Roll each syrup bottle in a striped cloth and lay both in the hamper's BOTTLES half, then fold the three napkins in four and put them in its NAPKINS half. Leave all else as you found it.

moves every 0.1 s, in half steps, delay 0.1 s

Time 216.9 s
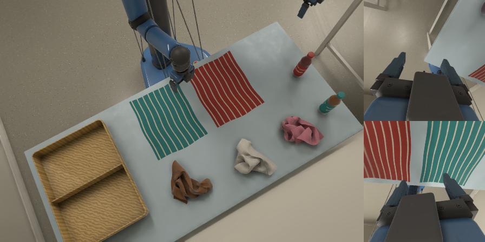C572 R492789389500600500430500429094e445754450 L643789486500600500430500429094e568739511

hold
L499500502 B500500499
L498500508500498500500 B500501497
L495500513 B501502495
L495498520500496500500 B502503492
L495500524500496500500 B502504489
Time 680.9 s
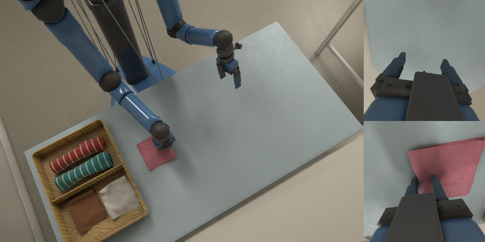C572 R470829326499600499413499451037e413769383 L547797394521591463441542569093e484785461

R493504496
R495504497500500500490
R494504499500500500490
R494504499500500500497
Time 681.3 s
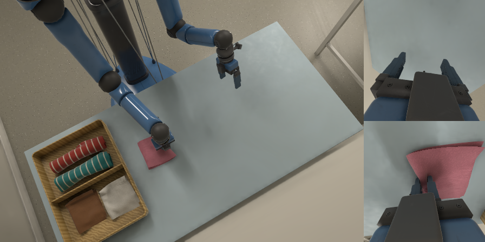C572 R469829326499600499413498451018e413769383 L547797394521591463441542569093e483785461

R493504496
R493504496500500500493
R492504498
R494504499
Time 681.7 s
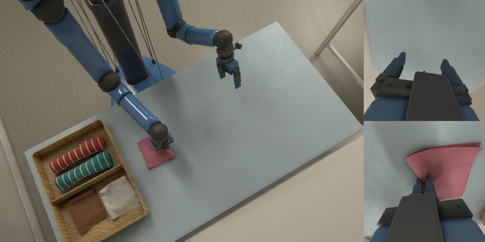C572 R468829325499600499413498451013e413769383 L547797394521591463441542569093e483785461

R493504496
R493504496500500500494
R493504496
R493504496
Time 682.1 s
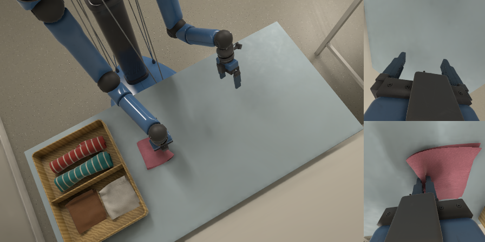C572 R467829324499600499413499451012e412770383 L547797394521591463441542569093e484785461

R492504498
R494504499
hold
R496504498502500501500
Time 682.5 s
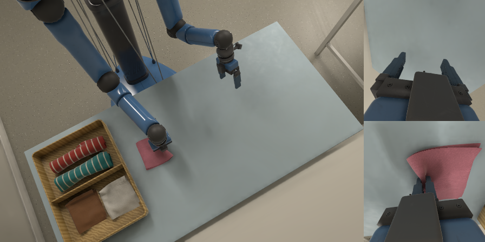C572 R466829324499600499413499451012e411770383 L547797394521591463441542569093e483785461

hold
hold
hold
R493482496501500498500
R487460494
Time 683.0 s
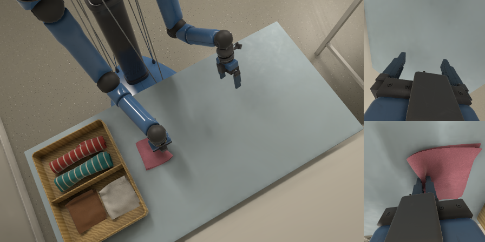C572 R466829324499600499413499451012e412770383 L547797394521591463441542569093e483785461

R487454491497500496500
R487458491496500496500
R487462491495500497500
R486464488493500496500
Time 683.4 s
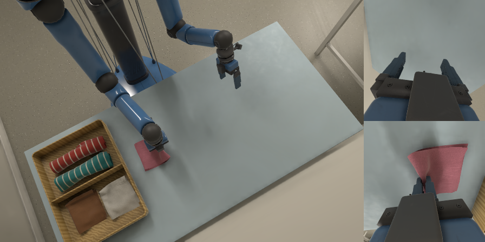C572 R463820322502600498413500451012e409771383 L547797394521591463441542569093e484785461

R486466488491500496500
R486466488491500496500
R488466489491500496500
R488464487491502496500
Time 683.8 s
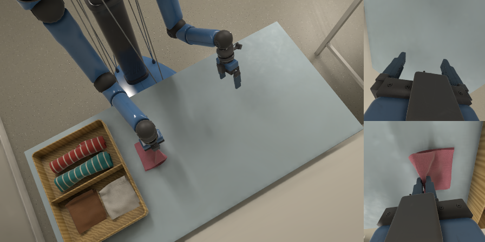C572 R459812319505599491413500451012e406773384 L547797394521591463441542569093e484785461

R488458485490508493500
R487454482489514490500
R486452479488518487500
R486450479487520487500
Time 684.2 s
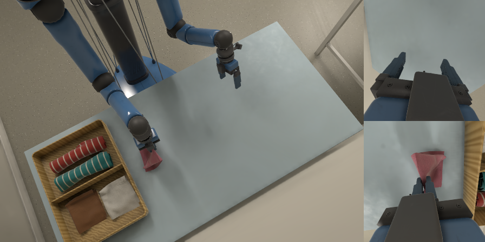C572 R457802316511598482409502458012e404774385 L547797394521591463441542569093e484785461

R488450478487520487500
R490454479488518487500
R493464483489516490500
R495474488491514491500
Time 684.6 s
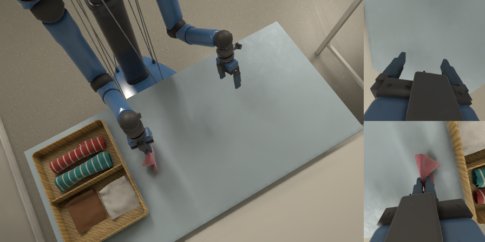C572 R454793312517595472405508469012e403774385 L547797394521591463441542569093e484785461

R496484494494508495500
hold
hold
hold
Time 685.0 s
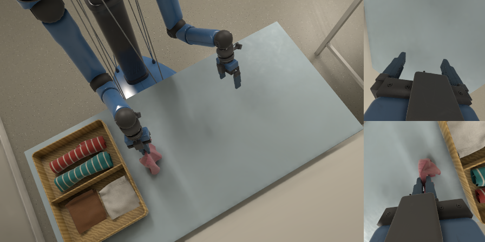C572 R454789310518593467404510475012e402775385 L547797394521591463441542569093e484785461

hold
R500500500
hold
hold
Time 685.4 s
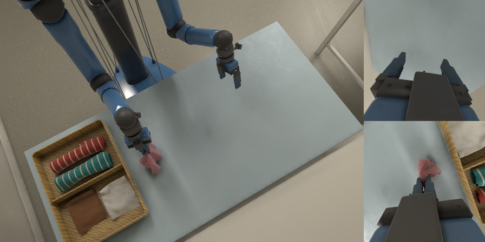C572 R454789310518593467404510475012e402775385 L547797394521591463441542569093e484785461

hold
hold
R499494497500506496500
R498488495498512490500
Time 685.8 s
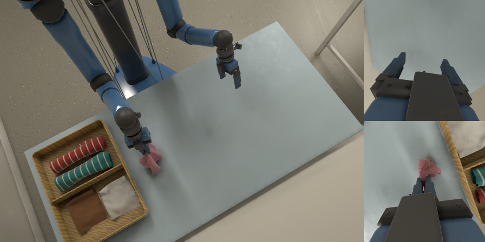C572 R454789310519593467404511476012e402775385 L547797394521591463441542569093e484785461

R496482494497516487500
R493478492498520486500
R492474489498522486500
R493472487496524485500
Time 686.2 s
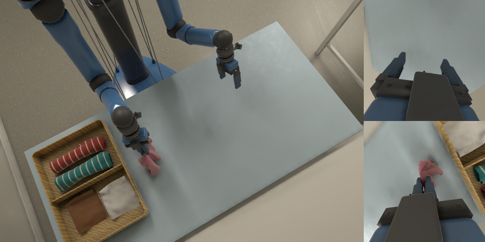C572 R453786308522590463403519487011e401775385 L547797394521591463441542569093e484785461

R494470486496524482500
R492472485496524480500
R491472482496526482500
R489474481497526483500
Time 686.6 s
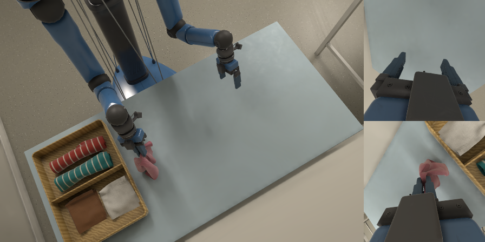C572 R451779305527586456406533506011e399775385 L547797394521591463441542569093e484785461

R489476481496526482500
R488482480496526480500
R483488471499524479500
R478492460502524479500
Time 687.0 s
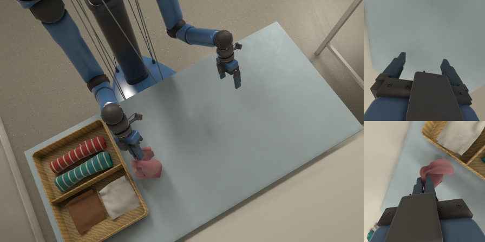C572 R449775301529581449413545522011e398776384 L547797394521591463441542569093e484785461

R473494451503524477500
R470494444503526477500 L500500500
R465494440501526476500
R463494436501526476500
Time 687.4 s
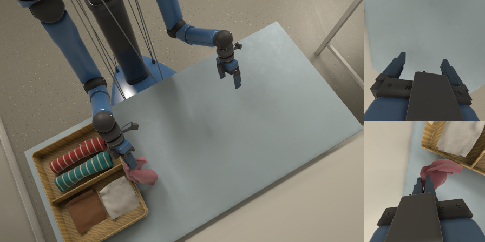C572 R443773290533577445428558538011e395775381 L547797394521591463441542569093e484785461

R464494435503524477495
R464494433502524479500
R465496435501522480500
R467498441501520480500
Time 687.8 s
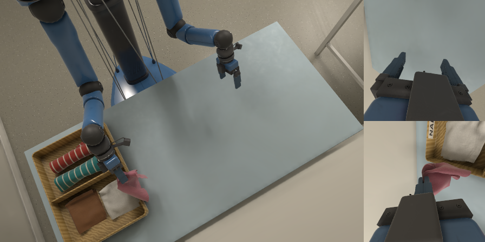C572 R435772274535571439450569552002e391771373 L547797394521591463441542569093e484785461

R468500444501514485500
R471504447498508490500
R472510450496506494500
R475514452498506495500
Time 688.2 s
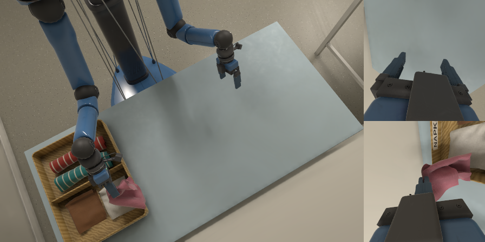C572 R429772263536568436462573557002e389769369 L547797394521591463441542569093e484785461

R480516456499504493500
R488522461499504493500
R498536468496504496500
R507544477
